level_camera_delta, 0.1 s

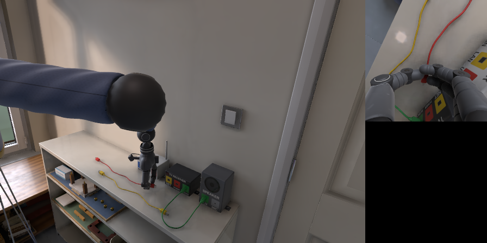R -122 620 823, 4 100 4, 8 -4 100, 0, tips 0 -16 160, 15 -5 155, -15 12 163. Camera 652, 2 34 94, 100 -6 0

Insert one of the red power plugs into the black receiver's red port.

R499502498500475500500t500525482i500492494m500470479
